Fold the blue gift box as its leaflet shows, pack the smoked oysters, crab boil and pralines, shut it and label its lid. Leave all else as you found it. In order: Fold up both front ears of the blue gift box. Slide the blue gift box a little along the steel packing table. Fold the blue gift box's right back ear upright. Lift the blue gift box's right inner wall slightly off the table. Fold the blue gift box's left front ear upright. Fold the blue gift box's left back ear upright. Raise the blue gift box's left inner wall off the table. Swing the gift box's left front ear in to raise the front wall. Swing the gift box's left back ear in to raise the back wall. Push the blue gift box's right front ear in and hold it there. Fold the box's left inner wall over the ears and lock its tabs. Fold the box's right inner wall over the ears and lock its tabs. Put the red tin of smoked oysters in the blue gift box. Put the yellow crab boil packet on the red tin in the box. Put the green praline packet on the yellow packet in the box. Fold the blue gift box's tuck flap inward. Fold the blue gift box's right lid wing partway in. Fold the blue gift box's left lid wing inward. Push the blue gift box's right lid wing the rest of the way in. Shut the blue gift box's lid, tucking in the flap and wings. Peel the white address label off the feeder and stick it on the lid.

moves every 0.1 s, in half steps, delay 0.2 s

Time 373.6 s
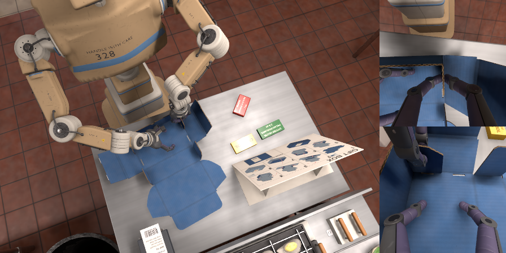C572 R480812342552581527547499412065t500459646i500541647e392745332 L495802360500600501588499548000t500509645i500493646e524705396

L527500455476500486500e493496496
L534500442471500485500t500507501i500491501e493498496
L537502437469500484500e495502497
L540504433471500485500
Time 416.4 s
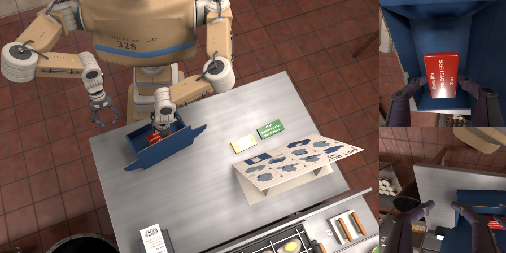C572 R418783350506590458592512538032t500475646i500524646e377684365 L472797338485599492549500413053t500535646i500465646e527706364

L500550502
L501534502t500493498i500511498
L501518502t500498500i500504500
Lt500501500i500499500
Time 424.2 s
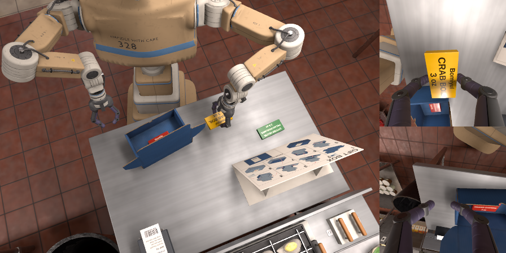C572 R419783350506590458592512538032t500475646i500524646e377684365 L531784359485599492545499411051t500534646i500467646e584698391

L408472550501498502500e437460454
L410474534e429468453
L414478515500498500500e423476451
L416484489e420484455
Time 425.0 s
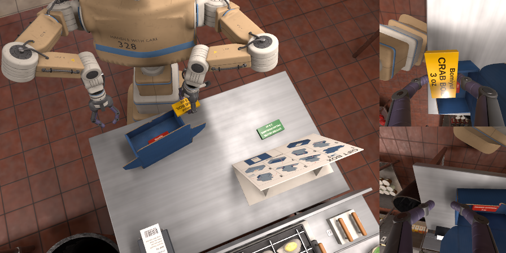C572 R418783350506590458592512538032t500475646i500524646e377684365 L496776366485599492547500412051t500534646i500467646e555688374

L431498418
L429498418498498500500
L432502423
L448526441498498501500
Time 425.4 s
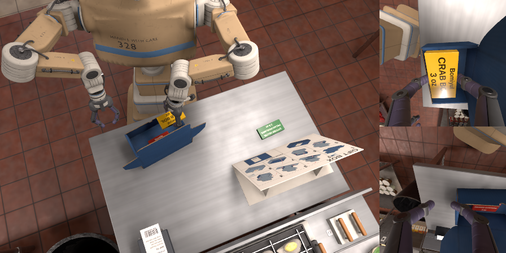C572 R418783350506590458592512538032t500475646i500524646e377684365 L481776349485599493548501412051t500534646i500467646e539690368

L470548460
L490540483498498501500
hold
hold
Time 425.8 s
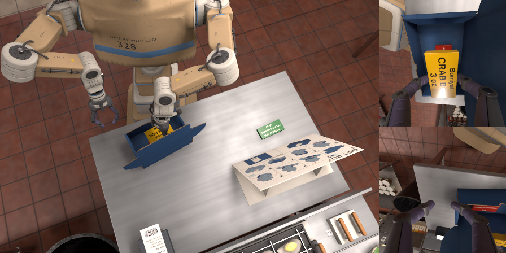C572 R418783350506590458592512538032t500475646i500524646e377684365 L471783338485599493549501413051t500534646i500467646e528696366

L501498502498500500500
hold
hold
hold
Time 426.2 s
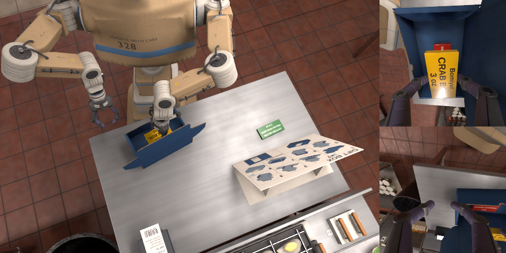C572 R418783350506590458592512538032t500475646i500524646e377684365 L471783338485598491549500413051t500534646i500467646e528696366

hold
L503496503
L505496503
hold
hold
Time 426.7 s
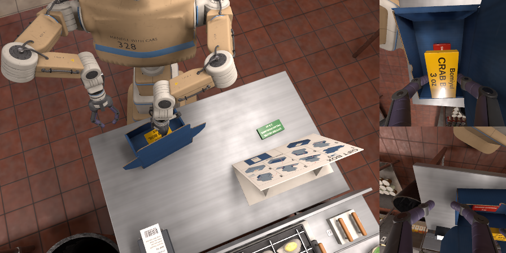C572 R418783350506590458592512538032t500475646i500524646e377684365 L472783338485598491549500413051t500534646i500467646e529696366

hold
L498538508
L495578513
L497592512e486556491
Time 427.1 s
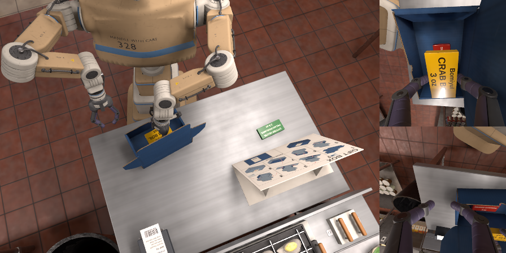C572 R418783350506590458592512538032t500475646i500524646e377684365 L472786338485598491549500413051t500534646i500467646e528698366

L500582508
L501564504
L500542502t500493499i500510498
L501522502t500498500i500503500
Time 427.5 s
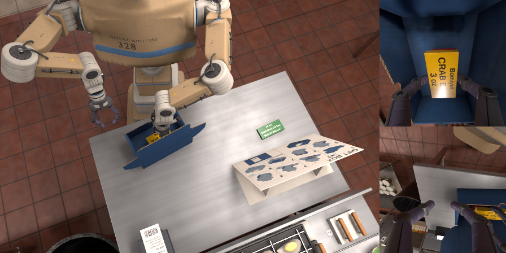C572 R418783350506590458592512538032t500475646i500524646e377684365 L471804340485599492549500413051t500534646i500467646e526708364

Lt500501500i500499500
Lt500503500i500497500
Lt500505500i500495500
Lt500507500i500493500
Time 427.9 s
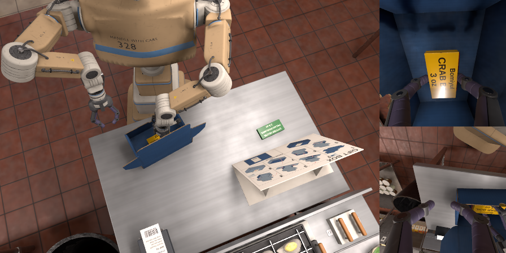C572 R418783350506590458592512538032t500475646i500524646e377684365 L471807340485598491549500413056t500537646i500464647e526711364

Lt500505500
Li500497500
hold
hold
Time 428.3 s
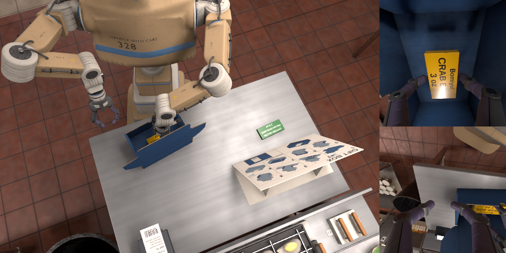C572 R418783350506590458592512538032t500475646i500524646e377684365 L471807340485598491549500413067t500542646i500459647e526711364

L501466502
L503434503t500504500i500496500
L511418513
L524422528
L545444554i500498500
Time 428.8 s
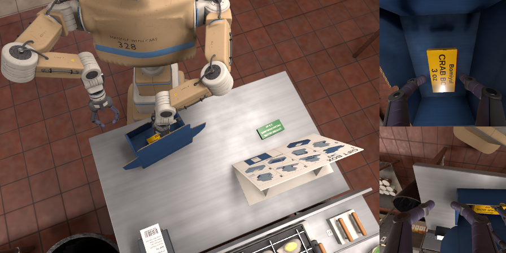C572 R418783350506590458592512538032t500475646i500524646e377684365 L472796340485598491549500413072t500545646i500456647e528704364

L565468575502502500500
L575482583502504500500e580480517
L580484587e583482521
L580488578e580488525
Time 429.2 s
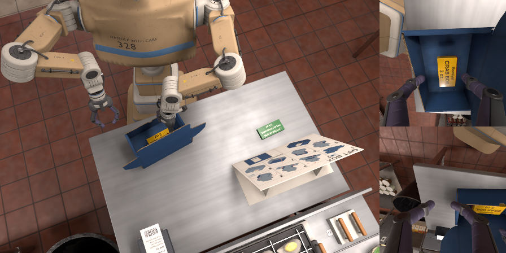C572 R418783350506590458592512538032t500475646i500524646e377685365 L481788351484598491549500413075t500546646i500455647e543697367

L585492569502502499500e583492530
L589496550
L595498534502504499500
L603502516
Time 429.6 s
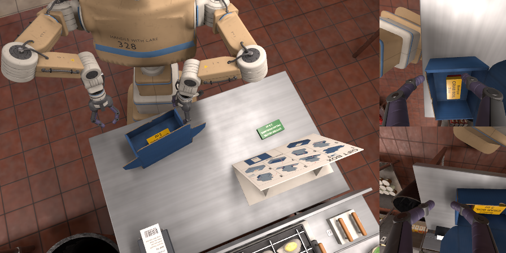C572 R418783350506590458592512538032t500475646i500524646e377684365 L500786367484598491547500412075t500546646i500455647e560695373

L607506500
L609508489500502500500
L609510482e580520580
L611510481500502498500e566516577
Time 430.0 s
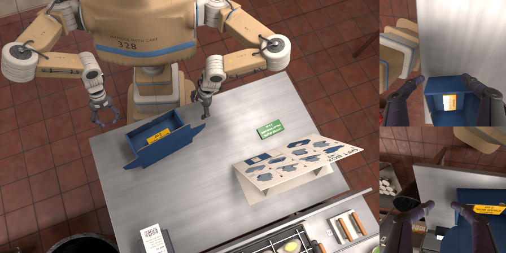C572 R418783350506590458592512538032t500475646i500524646e377685365 L520788368484598492546500411075t500546646i500455647e581699388

L607508480500502498500
L607508480499502498500
L611510483499502498500
L609510482499504498500
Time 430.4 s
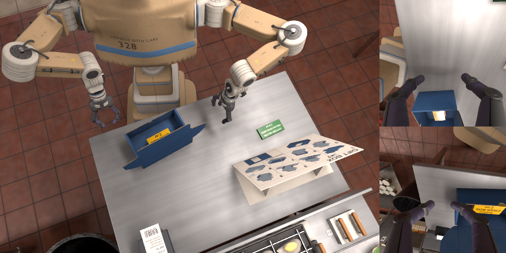C572 R419783350506590458592512538032t500475646i500524646e377685365 L543790363483598493545501411075t500546646i500455647e593703404

L609508480
L610508478500502498500
L609508480500502498500e501498504
L609508480
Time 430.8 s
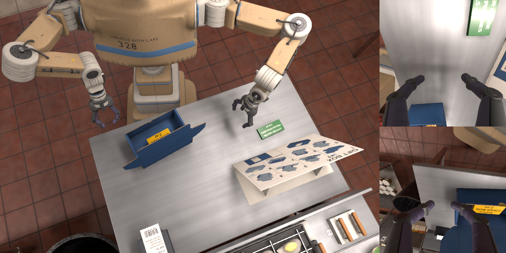C572 R419783350506590458592512538032t500475646i500524646e377685365 L566793359483598493543501410075t500546646i500455647e597707412

L612508479499502498500
L609508480499502498500
L603508481499504498500
L563502486
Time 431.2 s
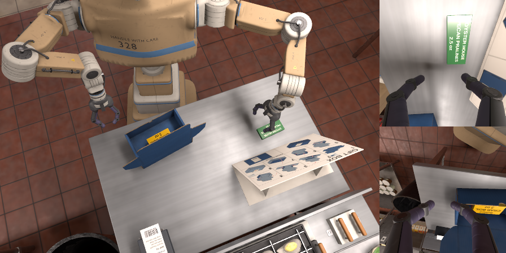C572 R419783350506590458592512538032t500475646i500524646e377685365 L589795355483598493542501409075t500546646i500455647e596707410

L520498492
L498496500499500496500
hold
hold
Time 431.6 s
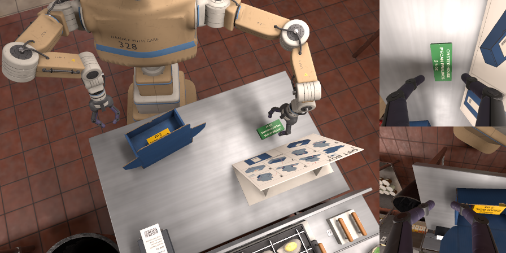C572 R419783350506590458592512538032t500475646i500524646e377685365 L601796352483598493541500409075t500546646i500455647e595707406

hold
hold
L496496501
L494496501
L494496501
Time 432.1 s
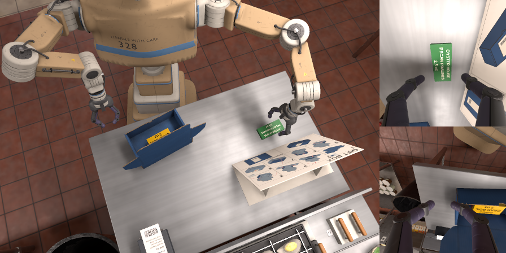C572 R419783350506590458592512538032t500475646i500524646e377685365 L601796352484598493541500409075t500546646i500455647e595707406

hold
hold
L497526503
L497556503e493538486
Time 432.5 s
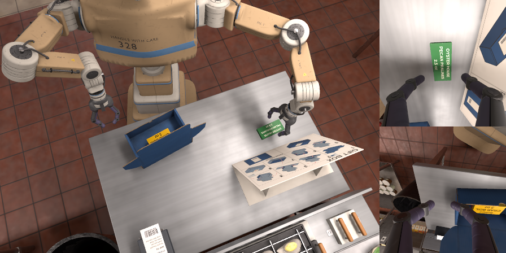C572 R419783350506590458592512538032t500475646i500524646e377685365 L600796352484599493541500409075t500546646i500455647e595707406

L497560503500498500500e495546486
L497550503t500494500i500506500e494534488
L497538503t500488500i500512500
L497530503t500488500i500512500
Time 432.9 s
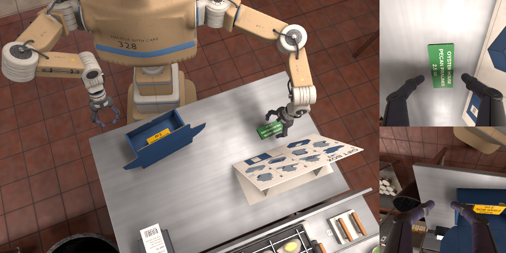C572 R419783350506590458592512538032t500475646i500524646e377685365 L600807352484598493541500409074t500546646i500455647e594714404

L497516503t500489500i500511500
L498504501t500497499i500506499
Lt500494498i500510498
Lt500492498i500514497
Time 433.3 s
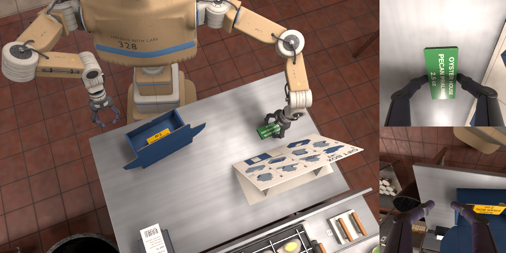C572 R418783350506590458592512538032t500475646i500524646e377685365 L600812352484598493542500409052t500534646i500465647e593716403

hold
Lt500491499i500514498
hold
L497494503
L497474503
L498446501
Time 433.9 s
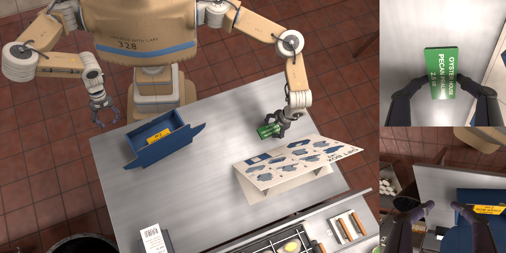C572 R419783350506590458592512538032t500475646i500524646e377685365 L600812352484598493541500409050t500533646i500467646e593716403

L493420503
L484414507
L455430510
L425456515
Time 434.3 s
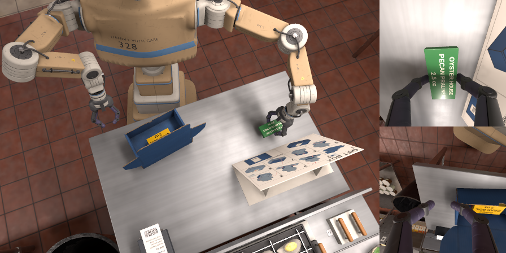C572 R419783350506590458592512538032t500475646i500524646e377685365 L599799353484598492542500409050t500533646i500467646e595711407

L403474520502498500500
L394480523
L392484524500498502500
L390486524500498502500e496488493
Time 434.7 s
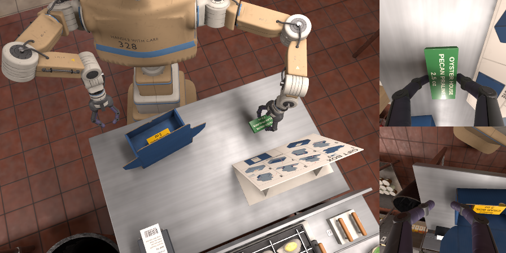C572 R419783350506590458592512538032t500475646i500524646e377685365 L581793356485599493542500409050t500533646i500467646e597709412

L390486522e492488480
L390484522501498502500e487490468
L390484524e481492459
L390484524501498502500e476486451
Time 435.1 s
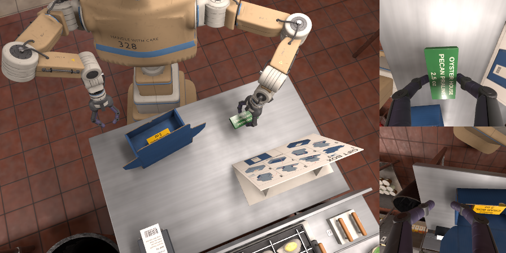C572 R419783350506590458592512538032t500475646i500524646e377685365 L556790361485599492544499410049t500533646i500467646e596707410

L392486522
L388486521
L390484522500498502500
L392484522
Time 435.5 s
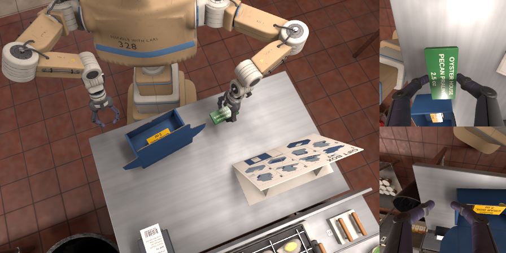C572 R419783350506590458592512538032t500475646i500524646e377685365 L537788364485599492545500411049t500533646i500467646e590704398

L394486523502498500500e426478421
L393486520502498500500e415474423
L392486512
L400488499500498502500
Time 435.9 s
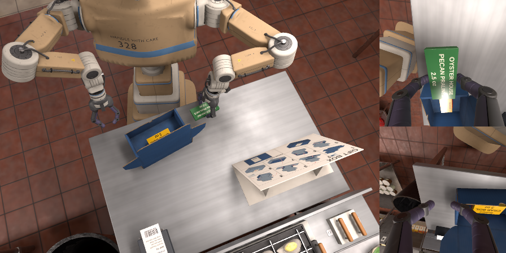C572 R419783350506590458592512538032t500475646i500524646e377684365 L515785368485599492546500411049t500533646i500467646e575700382

L406488482500496502500
L411490467
L419494450
L422496437
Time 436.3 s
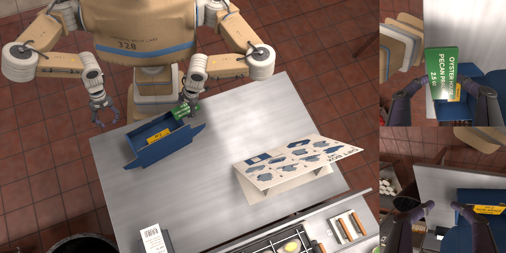C572 R418783350506590458592512538032t500475646i500524646e377684365 L495784365485599492548500412049t500533646i500467646e556698371

L427496427500498500500e421498479
L428496422
L430496420498498501500
L433498425
